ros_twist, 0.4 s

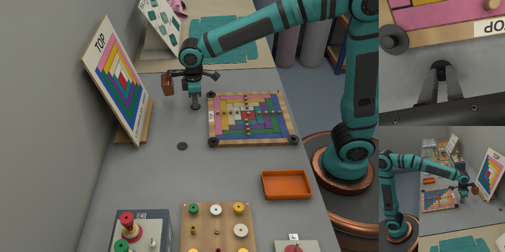R 693 -54 16, 0 0 -100, -8 100 0, 15. Camera 638 907 767, 7 -74 -67, -100 -3 -6

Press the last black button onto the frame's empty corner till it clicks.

twist: {linear: {x: -0.108, y: -0.019, z: 0.148}, angular: {x: 0.00, y: 0.00, z: 0.00}}
gripper: {position: 0.000}
